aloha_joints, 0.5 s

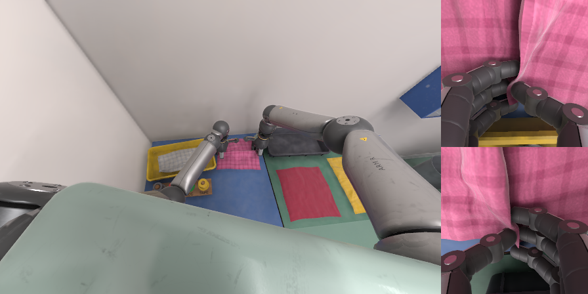R joints 75 7 -117 51 -57 5 125, 600 -102 15, 0 1 -100, 97 25 0, 0, tips 0 -7 138, 23 4 142, 0 11 143, -23 1 142. L joints 14 -4 -15 80 -2 -94 35, 535 104 16, 1 0 -100, -95 -30 -1, 0, tips 0 6 137, 23 -2 142, 0 -12 144, -23 -2 142. Torso joints 866. Base. Camera 122 15 777, 51 11 -85, 22 -98 0
[0.246, -0.066, -0.269, 1.398, -0.033, -1.642, 0.616, 0.00, 0.000, 0.006, 0.137, 0.023, -0.002, 0.142, 0.000, -0.012, 0.144, -0.023, -0.002, 0.142, 1.301, 0.122, -2.044, 0.891, -1.001, 0.089, 2.174, 0.00, 0.000, -0.007, 0.138, 0.023, 0.004, 0.142, 0.000, 0.011, 0.143, -0.023, 0.001, 0.142, 0.866, 0.000, 0.000, 0.000]

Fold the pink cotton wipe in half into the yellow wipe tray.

[0.248, -0.066, -0.267, 1.393, -0.033, -1.641, 0.615, 0.02, 0.000, 0.013, 0.142, 0.023, -0.003, 0.144, 0.000, -0.008, 0.144, -0.023, -0.002, 0.144, 1.300, 0.119, -2.046, 0.884, -1.002, 0.093, 2.172, 0.00, 0.000, -0.012, 0.142, 0.023, 0.001, 0.144, 0.000, 0.005, 0.144, -0.023, 0.000, 0.144, 0.866, 0.000, 0.000, 0.000]
